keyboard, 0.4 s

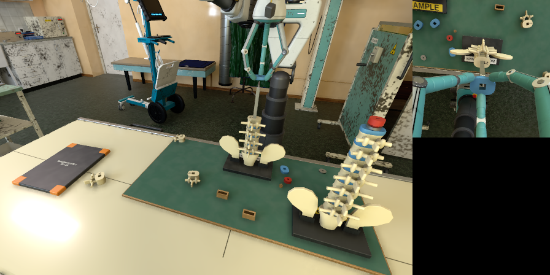R 165 159 622, 1 100 3, -72 -2 69, 29, tips 0 -19 199, 17 11 199, -21 12 199. Base. Camera 1253, 0 52 86, 100 1 0

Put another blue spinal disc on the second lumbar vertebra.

> f20 x15
